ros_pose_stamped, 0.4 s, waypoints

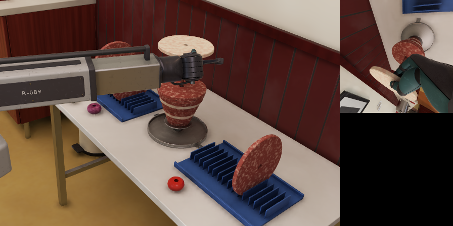R 728 -328 357, 84 48 25, 23 9 -97, 8, tips 15 35 122, 20 58 122, 6 58 123, -12 58 119, -27 54 107. Base. Camera -418 -869 886, 76 40 -52, 51 -86 7
pose: {position: {x: 0.7284, y: -0.3278, z: 0.3572}, orientation: {x: -0.536, y: 0.299, z: -0.411, w: 0.674}}
gripper: {position: 0.0084}
thumb: {thumb_x: 0.0150, thumb_y: 0.0348, thumb_z: 0.1223}
index: {index_x: 0.0201, index_y: 0.0581, index_z: 0.1217}
middle: {middle_x: 0.0056, middle_y: 0.0582, middle_z: 0.1231}
ring: {ring_x: -0.0123, ring_y: 0.0577, ring_z: 0.1188}
little: {little_x: -0.0269, little_y: 0.0544, little_z: 0.1070}
base: {forward: 0.0000, left: 0.0000, turn_left: 0.000}

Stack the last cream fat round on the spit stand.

pose: {position: {x: 0.7280, y: -0.3281, z: 0.3377}, orientation: {x: -0.529, y: 0.305, z: -0.406, w: 0.679}}
gripper: {position: 0.0000}
thumb: {thumb_x: 0.0180, thumb_y: 0.0706, thumb_z: 0.1014}
index: {index_x: 0.0199, index_y: 0.0421, index_z: 0.1159}
middle: {middle_x: 0.0045, middle_y: 0.0442, middle_z: 0.1169}
ring: {ring_x: -0.0119, ring_y: 0.0556, ring_z: 0.1180}
little: {little_x: -0.0268, little_y: 0.0541, little_z: 0.1074}
base: {forward: 0.0000, left: 0.0005, turn_left: 0.000}
